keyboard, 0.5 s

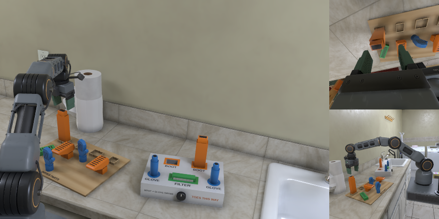R -397 600 1281, 4 100 7, 87 0 -50, 65. Base. Camera 809, 3 42 90, 100 -6 0

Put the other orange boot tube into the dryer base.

> a14 f12 w11
